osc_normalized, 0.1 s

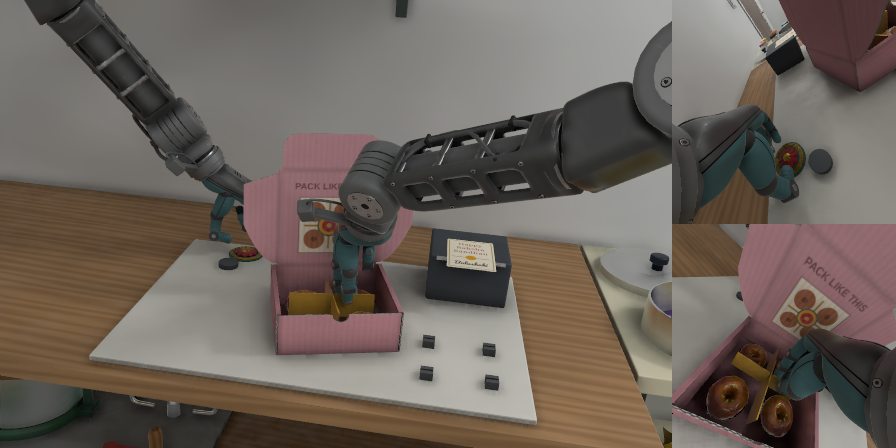R 115 79 59, 0 -1 -100, 94 34 -1, 0, tips 15 40 124, 24 53 125, 6 53 125, -10 42 56. L 272 297 29, 1 0 -100, -39 92 0, 25, tips 17 -19 106, 16 -75 108, 6 -44 74, -10 -40 66. Base. Camera -695 -104 497, 90 23 -38, 27 -96 5

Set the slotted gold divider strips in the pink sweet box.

[0.000, 0.000, -0.019, 0.000, 0.000, 0.000, 1.00, 0.000, 0.000, 0.000, 0.000, 0.000, 0.000, 0.000, 0.000, 0.000, 0.000, 0.000, 0.000, 0.000, 0.000, 0.000, 0.000, 0.000, 0.000, 0.48, 0.000, 0.000, 0.000, 0.000, 0.000, 0.000, 0.000, 0.000, 0.000, 0.000, 0.000, 0.000, 0.000, 0.000, 0.000]
